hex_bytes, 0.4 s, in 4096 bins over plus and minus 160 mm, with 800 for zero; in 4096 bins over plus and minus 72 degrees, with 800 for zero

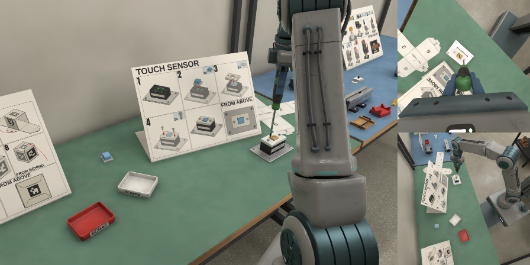R 245 396 866, -1 100 0, -9 0 -100, 31. Base. Camera 636, 1 54 84, 100 -2 0

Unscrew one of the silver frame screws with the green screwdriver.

7BE8058697FE800774C3A800800800
